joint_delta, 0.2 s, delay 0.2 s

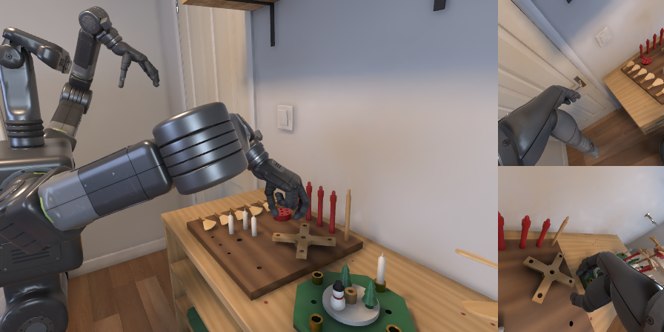R joints 125 46 -114 109 72 -94 109, 510 -276 138, 4 -1 -100, 65 -76 4, 36, tips 15 21 124, 24 71 126, 6 72 125, -10 40 66, -21 39 59. L joints 151 57 -79 95 104 -116 42, 330 304 452, 0 0 -100, -100 0 0, 96, tips 15 12 123, 21 -106 124, 4 -106 125, -13 -107 122, -28 -104 102. Torso joints 248. Base. Camera 113 -785 437, 49 83 -27, 86 -52 -4

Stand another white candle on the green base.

R467369542531568447650499t500500500i500500499r500500500l500501499 L499501500501500501500500 B500500500
